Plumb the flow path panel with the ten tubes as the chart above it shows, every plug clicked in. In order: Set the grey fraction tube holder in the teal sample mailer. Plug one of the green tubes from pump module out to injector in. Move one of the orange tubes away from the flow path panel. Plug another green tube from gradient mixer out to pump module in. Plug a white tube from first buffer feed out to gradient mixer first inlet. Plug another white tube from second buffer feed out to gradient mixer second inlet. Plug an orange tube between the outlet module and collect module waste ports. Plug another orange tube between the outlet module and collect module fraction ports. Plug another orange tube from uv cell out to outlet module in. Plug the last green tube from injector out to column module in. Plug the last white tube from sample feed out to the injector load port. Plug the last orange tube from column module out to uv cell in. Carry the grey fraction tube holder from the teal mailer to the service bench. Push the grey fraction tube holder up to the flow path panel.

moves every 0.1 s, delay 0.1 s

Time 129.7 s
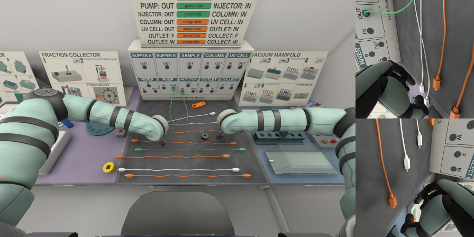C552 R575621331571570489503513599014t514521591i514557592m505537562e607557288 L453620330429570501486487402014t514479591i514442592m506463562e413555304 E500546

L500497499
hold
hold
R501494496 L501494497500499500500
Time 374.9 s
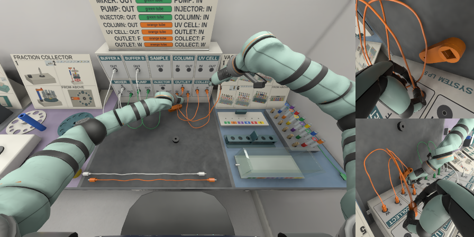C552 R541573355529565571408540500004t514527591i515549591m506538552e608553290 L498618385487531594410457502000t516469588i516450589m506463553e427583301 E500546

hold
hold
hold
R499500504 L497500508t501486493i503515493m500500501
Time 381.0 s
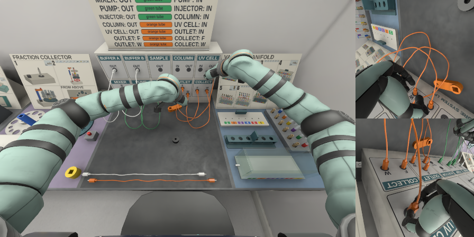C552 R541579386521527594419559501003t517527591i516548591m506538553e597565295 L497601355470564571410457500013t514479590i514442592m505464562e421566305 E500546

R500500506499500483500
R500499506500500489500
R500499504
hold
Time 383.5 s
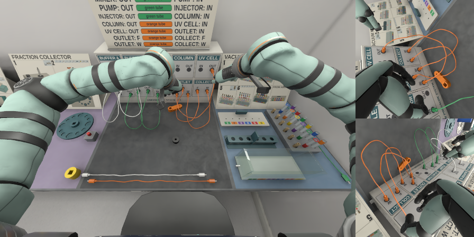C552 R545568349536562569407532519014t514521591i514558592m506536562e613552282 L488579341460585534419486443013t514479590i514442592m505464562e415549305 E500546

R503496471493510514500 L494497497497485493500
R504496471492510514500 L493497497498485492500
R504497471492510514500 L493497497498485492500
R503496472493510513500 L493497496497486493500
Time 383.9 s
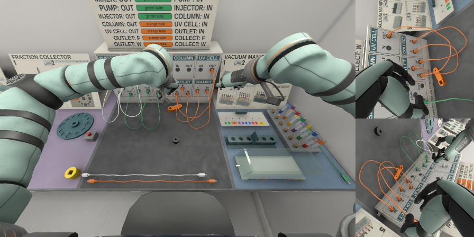C552 R547568336531576557406515531014t514521591i514558592m506536562e619549274 L486579340464591522434492426013t514479590i514442592m505464562e413546304 E500546

R503496474494509512500 L493498497497487493500
R503497477494508511500 L494498498498489494500
R502498484495506507500 L496498498499492496500
R501498490497504504500 L498498498499496498500
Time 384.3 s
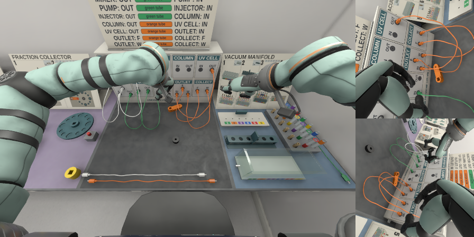C552 R548567325524586546410502543014t514521591i514558592m506536562e624545267 L484579339470595512449494414013t514479590i514442592m505464562e411544304 E500546

L498498498500498499500
R499499498500500501500
L499499499500500500500
hold
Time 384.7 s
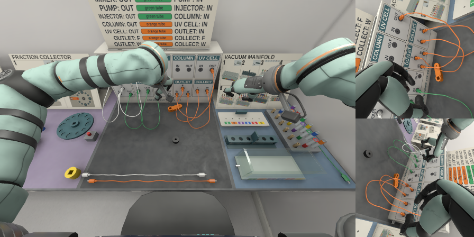C552 R548567323522587544410500545014t514521591i514558592m506536562e624545265 L483579339471595511450495413013t514479590i514442592m505464562e411544303 E500546

hold
B500498495
B500495487
B500492477
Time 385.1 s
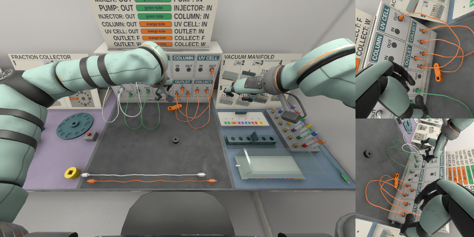C552 R548567323522587544410500545014t514521591i514558592m506536562e626545265 L484579339471595511450495414013t514479590i514442592m505464562e413544304 E500546

B499489468
B499486460
B499483452
R501498498 B498480445
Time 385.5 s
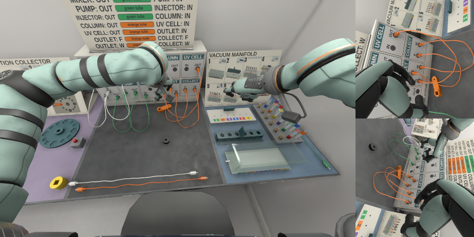C552 R548567323522587544410500545014t514521591i514558592m506536562e627545263 L484579339471595511450495414013t514479590i514442592m505464562e414544305 E500546

B498477438
B498476432
B498474428
B497473425
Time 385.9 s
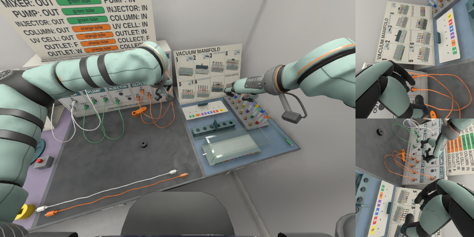C552 R548567323522587544410500544014t514521591i514558592m506536562e627545261 L484579339471595511450494414013t514479590i514442592m505464562e415544305 E500546

B497472422
B497472420
B497472420
B497472421
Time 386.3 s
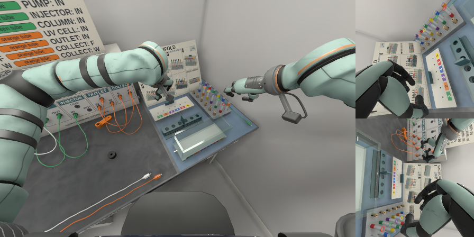C552 R548567323522587544410500544014t514521591i514558592m506536562e627545261 L483579339471595511450494414013t514479590i514442592m505464562e415544305 E500546

B497472423
B497473426
B498475431
B498477436
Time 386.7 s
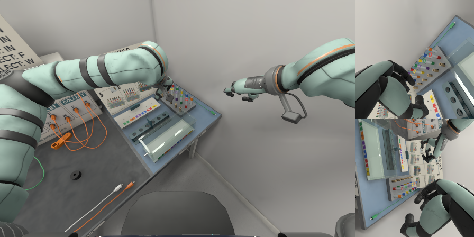C552 R548567323522587544410500544014t514521591i514558592m506536562e624545265 L483579339470595511450494414013t514479590i514442592m505464562e411544303 E500546

B498480442
B498482449
B499485457
B499488465
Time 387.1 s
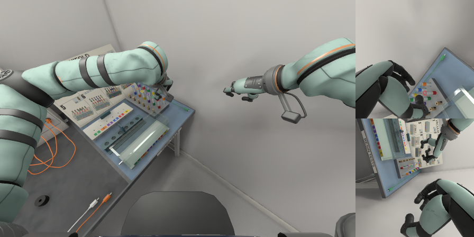C552 R548567323522587545410500544014t514521591i514558592m506536562e624545266 L483579339470595511450494414013t514479590i514442592m505464562e410544303 E500546

B500491474
B500494483
B500497492
hold
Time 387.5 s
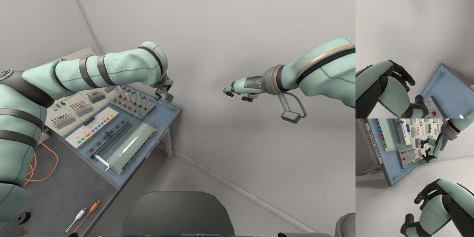C552 R548567323522587544410500544014t514521591i514558592m506536562e624545266 L483579339470595511450494414013t514479590i514442592m505464562e410544303 E500546

hold
hold
hold
hold
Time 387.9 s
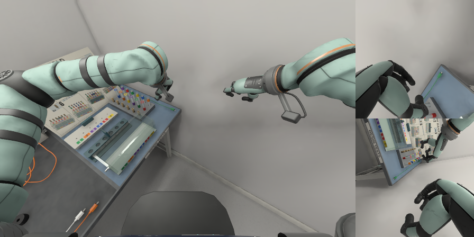C552 R548567323522587544410500544014t514521591i514558592m506536562e625545265 L484579339471595511450494414013t514479590i514442592m505464562e411544303 E500546

L500503503
L500509508501500501500
L501518515503500504500
L502526523505501506500
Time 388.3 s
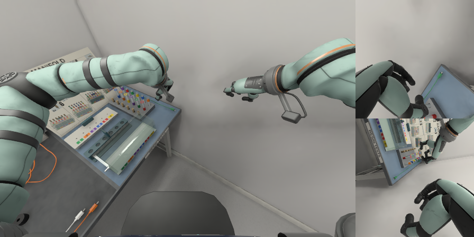C552 R548567323522587544410500545014t514521591i514558592m506536562e624545266 L484582342469594512450495413013t514479590i514442592m505464562e413548304 E500546

L503532529506501507500
L503536532507501507500
L503538533506501505500
L502538533
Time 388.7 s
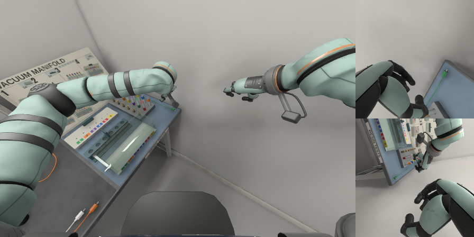C552 R548567323522587544410500545014t514521591i514558592m506536562e624545265 L485599358459589520450496414013t514479590i514442592m505464562e420558306 E500546

L501538533500501497500
L501539531498501493500
L501538522497501491500
L500536513497501491500
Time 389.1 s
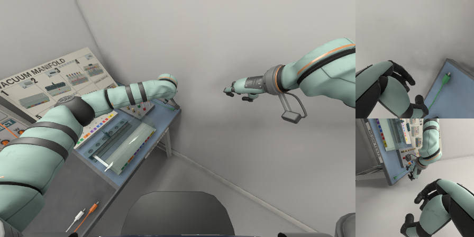C552 R548567323522587544410500545014t514521591i514558592m506536562e624545265 L487616370466593517449497414013t514479590i514442592m505464562e426568305 E500546

L499527507498500493500
L500516502499500496500
L500506500
L499501499500500499500
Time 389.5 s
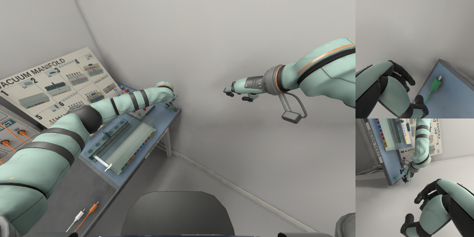C552 R548567323522587544410500544014t514521591i514558592m506536562e624545265 L487625372472595515449498414013t514479590i514442592m505464562e427573303 E500546

hold
hold
L501502498500501500500
L504506496
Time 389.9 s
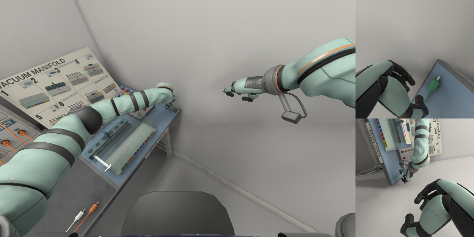C552 R548567323522587544410500544014t514521591i514558592m506536562e624545265 L487626372473595515448498414013t514479590i514442592m505464562e427573303 E500546

L507511494500502500500
L507515494
L504513496500502500500
L501510497
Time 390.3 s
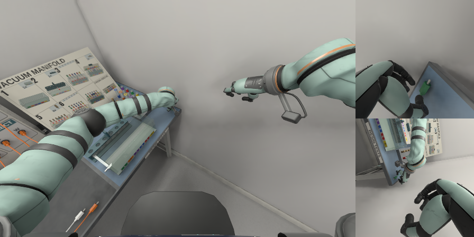C552 R548567323522587544410500544014t514521591i514558592m506536562e624545265 L490632371473595515446498416013t514479590i514442592m505464562e429576303 E500546

L499507498
L499505498
hold
L499499499
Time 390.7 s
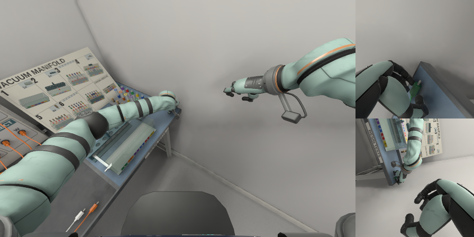C552 R548567323522587544410500544014t514521591i514558592m506536562e624545265 L491635370473595515445498416013t514479590i514442592m505464562e430578302 E500546

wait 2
L499499499
hold
L499499499
hold
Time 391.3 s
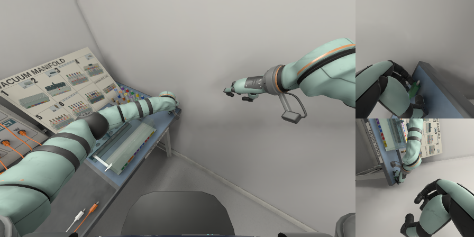C552 R548567323522587544410500544014t514521591i514558592m506536562e624545265 L490636370473595515445498416013t514479590i514442591m505464562e430578302 E500546

hold
L499499499
L499500499
hold
hold
Lt501496500i501505500
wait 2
Lt500498500i500505500
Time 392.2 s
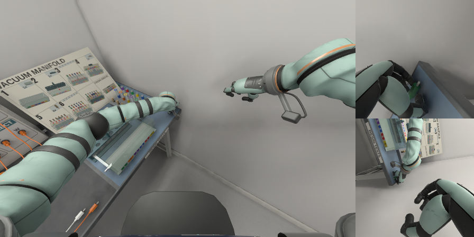C552 R548567323522587544410500544014t514521591i514558592m506536562e624545265 L490636370473595515446498416008t515476590i515446591m505464562e430578302 E500546

Lt500498500
Lt500498500i500504500
Lt500501500i500501500
Lt500498499i500503499m500500499
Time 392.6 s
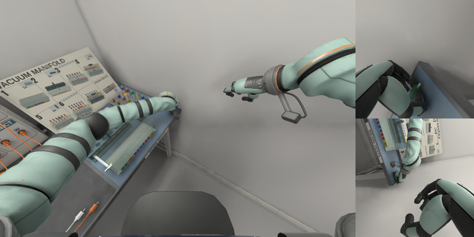C552 R548567323522587544410500544014t514521591i514558592m506536562e624545265 L491636370473595515446498416005t515474591i515449591m505464562e430578302 E500546

Lt501495497i501505497m500500497
Lt501494497i501506497
Li501506498m500500497
Lt500497499i500503500m500500497
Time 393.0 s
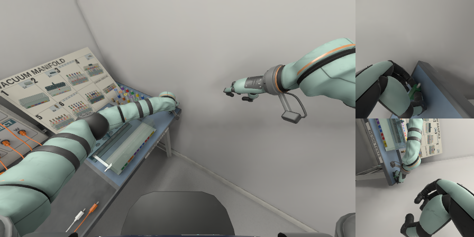C552 R548567323522587544410500544014t514521591i514558592m506536562e624545265 L490636370473595515446498416003t515473590i515451590m505464559e430578302 E500546

Lt500498499i500502500
Lm500500497
Lt500497499
Lm500499498
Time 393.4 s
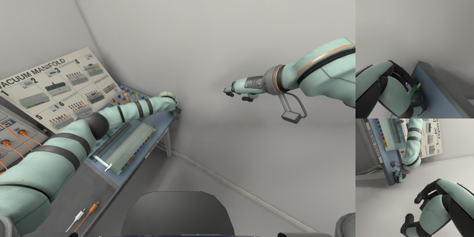C552 R548567323522587544410500545014t514521591i514558592m506536562e624545265 L490636370473595515445498416004t515474590i515451591m505463556e430578302 E500546

L499495499e500495502
L499489499
L499485499
L499484498
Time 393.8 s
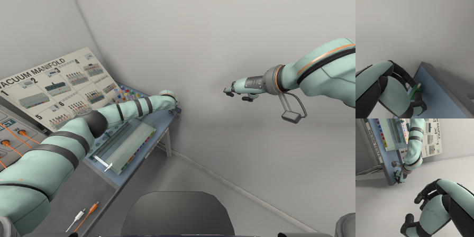C552 R548567323522587544410500544014t514521591i514558592m506536562e624545265 L490632370473595515446498416005t515474590i515451591m505463555e429576303 E500546

L499487498
L499493499
hold
hold
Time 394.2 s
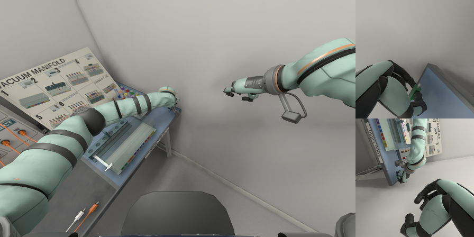C552 R548567323522587544410500545014t514521591i514558592m506536562e624545265 L490629370473595515445498416005t515474590i515451591m505463555e428574303 E500546

hold
L500492498501500500500t501494498i501505498
L501485497t501492497i501506497m500500499
L502474496501501502500
L503465495501503503500m500500499
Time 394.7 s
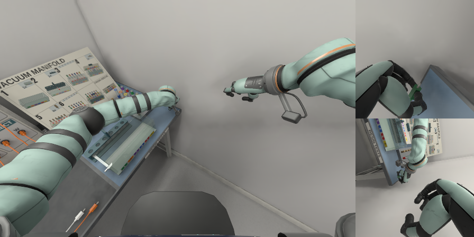C552 R548567323522587544410500544014t514521591i514558592m506536562e624545265 L491623370472595517445498417003t515473590i515451591m505463554e428572304 E500546

L504460495501503503500i501506498m500500499
L505458495502503503500
L505457495502502503500
L505458494501502503500e502475505
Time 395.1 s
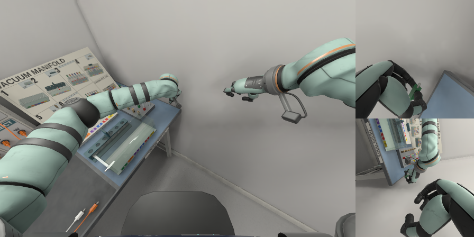C552 R548567323522587544410500544014t514521591i514558592m506536562e624545265 L493606368469593520441498419003t515473590i515451591m505463553e427563306 E500546

L505458494501503503500
L504458495502503503500
L504457495502503503500
L505458494501503503500
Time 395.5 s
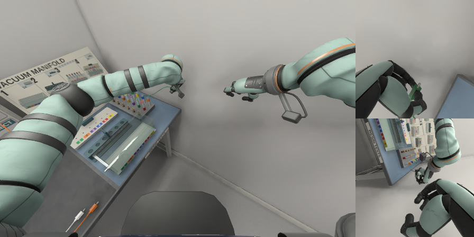C552 R548567323522587544410500544014t514521591i514558592m506536562e624545265 L496587366465591524438497422003t515473590i515451591m505463553e428552308 E500546

L505458494501502503500
L504457495502502503500
L504458495502503503500
L504458494501503503500
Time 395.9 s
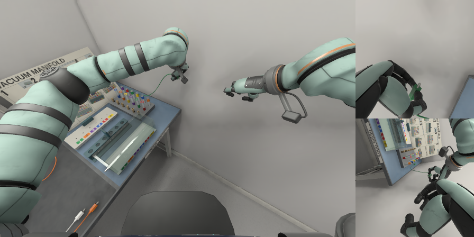C552 R548567323522587544410500545014t514521591i514558592m506536562e624545265 L498571365463589527435496424003t515473590i515451591m505463553e431541308 E500546

L505458494501502502500
L505458494502502502500
L504458494502503503500
L504458495502503503500
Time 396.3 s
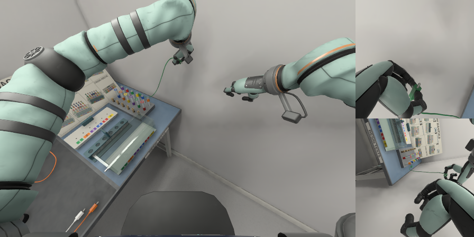C552 R548567323522587544410500545014t514521591i514558592m506536562e624545265 L500551362460586531432495427003t515473590i515451591m505463553e435531307 E500546

L504457495502503503500
L504457494502503503500
L504458494502502503500i501507496
L504458494502502503500
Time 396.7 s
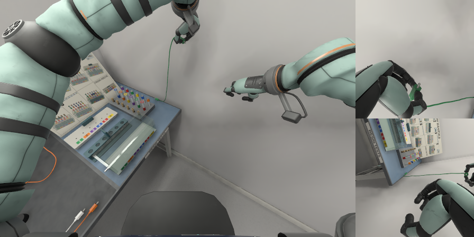C552 R548567323522587544410500545014t514521591i514558592m506536562e624545265 L502535361458584535429494429003t515473590i515451591m505463553e441520304 E500546

L504458494502503503500
L504458494502503503500t501491496i502508496
L504458494502503503500t501489495i502510495
L503458493502503503500t501488494i502511494
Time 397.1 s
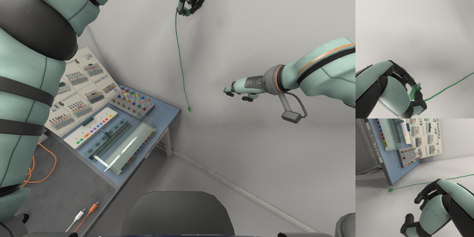C552 R548567323522587544410500545014t514521591i514558592m506536562e624545265 L505514359455580539427492433003t515473590i516452591m505463553e449510299 E500546

L499457491503503503500t501487494i502512493
L491458488503503503500t501485492i502514491
L479464484502503502500
L467471480501503502500t501487494i502513493
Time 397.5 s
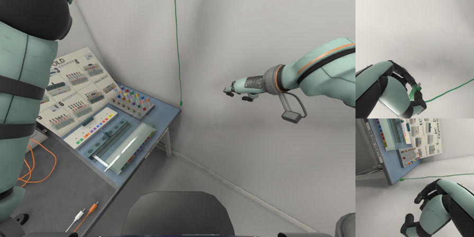C552 R548567323522587544410500544014t514521591i514558592m506536562e624545266 L503499355454578543424491436002t515472590i516452591m505463553e450502294 E500546

L458480478t501489495i502511494
L453488477500502501500t502487494i502512493
L451493476499502501500t502486493i502514491
L452495476499502501500t502485492
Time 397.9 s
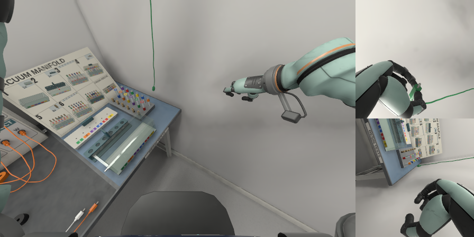C552 R548567323522587544410500544014t514521591i514558592m506536562e624545266 L485491346454576546422490439002t515472590i516452591m505463553e431500293 E500546

L452494476499502501500
L451494476
L451495476499501500500
L452495476498502500500
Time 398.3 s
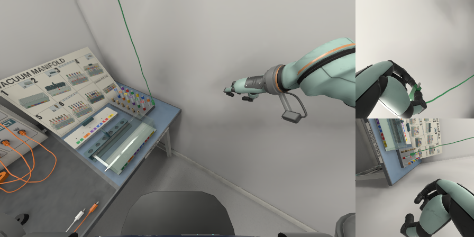C552 R548567323522587544410500544014t514521591i514558592m506536562e624545265 L464489337455576547420489441002t515472590i515452591m505463553e411500286 E500546

L455495478498502501500
L461495481
L473497486
L484498491499501500500
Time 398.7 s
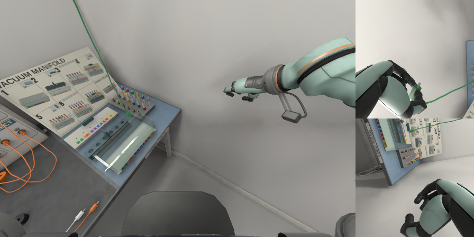C552 R548567323522587544410500544014t514521591i514558592m506536562e625545266 L445487328456576548419488443002t515472590i515452591m505463553e399502279 E500546

L493498495t501487494i503513492
Lt501491497i502509495m500499499
Lt500494498i501507496
L500499499
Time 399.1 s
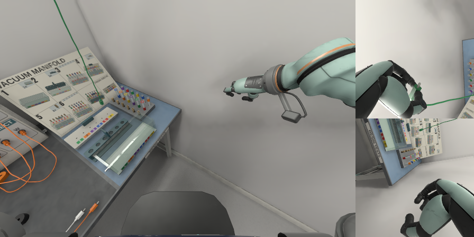C552 R548567323522587544410500544014t514521591i514558592m506536562e625545266 L443487327456576548418488444003t515473591i516452591m505462553e397502278 E500546

Lt500493497
hold
hold
B500501503
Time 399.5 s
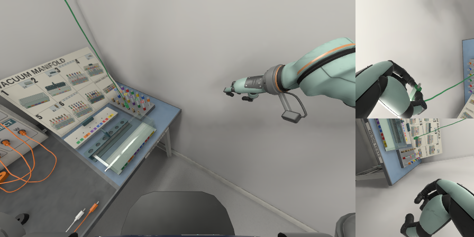C552 R548567323522587544410500544014t514521591i514558592m506536562e625545266 L443487327456576547418488444004t515473591i515452591m505462552e397502278 E500546

B500503510
B500505519
B499508529
B499511538
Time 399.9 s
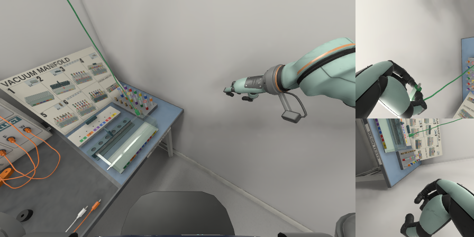C552 R548567323522587544410500544014t514521591i514558592m506536562e624545266 L443487327456576547418487444004t515473591i515452591m505462552e396502277 E500546

B499513546
B499515553
B498516560
B498518566
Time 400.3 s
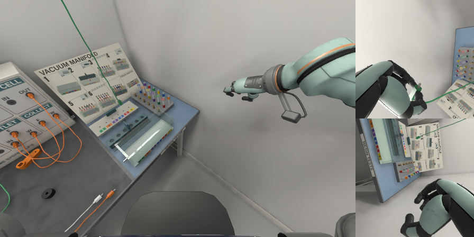C552 R548567323522587544410500544014t514521591i514558592m506536562e622545268 L443487327456576547418488444004t515473591i515452591m505462552e394502275 E500546

B498520571
B497521574
B497521577
B497522579
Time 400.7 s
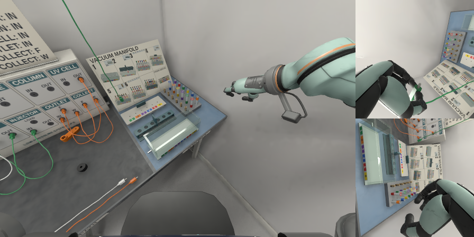C552 R548567323522587544410500544014t514521591i514558592m506536562e622545269 L443487327456576547418487444004t515473591i515452591m505462552e394502274 E500546

B497522580
B497522579
B498522578
B498521575
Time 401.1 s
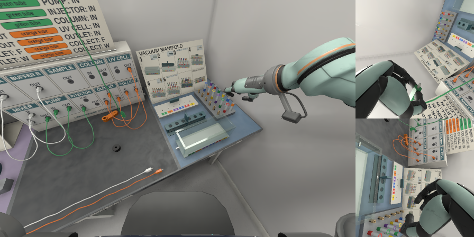C552 R548567323522587544410500545014t514521591i514558592m506536562e622545269 L443487327456576547418488444004t515473591i515452591m505462552e394502274 E500546

B498519571
B498518566
B498517560
B498515554
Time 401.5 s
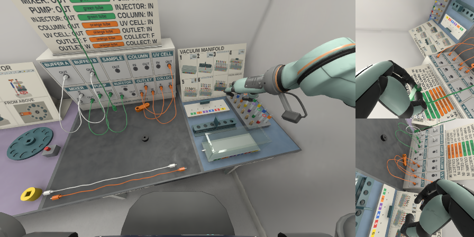C552 R548567323522587544410500545014t514521591i514558592m506536562e623545268 L443487327456576547418488444004t515473591i515452591m505462552e395502275 E500546

B499513546
B499511538
B499508530
B500505521
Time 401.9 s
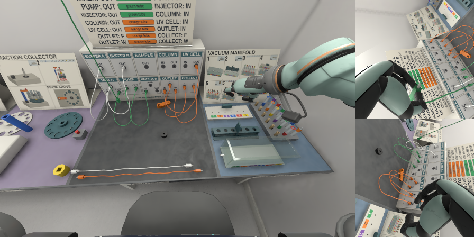C552 R548567323522587544410500545014t514521591i514558592m506536562e625545266 L443487327456576547418488444004t515473591i515452591m505462552e398502278 E500546

B500503511
hold
hold
hold
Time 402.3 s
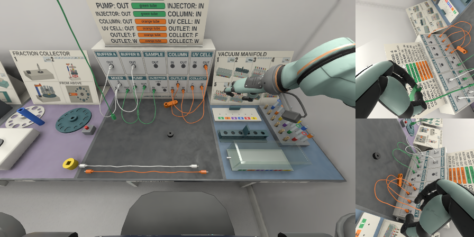C552 R548567323522587544410500545014t514521591i514558592m506536562e625545266 L443487327456576547418488444004t515473591i515452591m505462552e397502278 E500546

hold
hold
hold
hold
